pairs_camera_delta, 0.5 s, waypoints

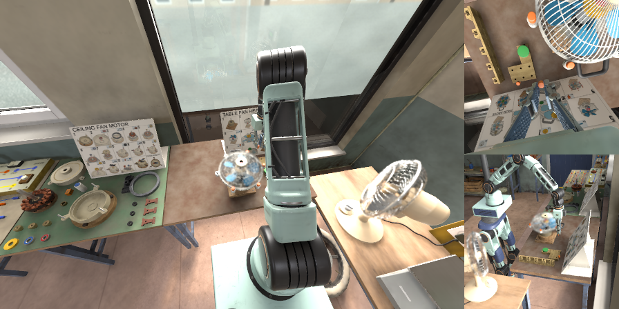R 148 -63 872, 0 66 75, -97 18 -15, 14. Base. Camera 790, 0 -66 -75

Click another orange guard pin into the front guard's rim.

position x=-116 y=-13 z=-80 rotation rx=-0.1 ry=-10.9 rz=-12.8 grip=-14 | base forward=+0 left=+0 turn_left=+0.0
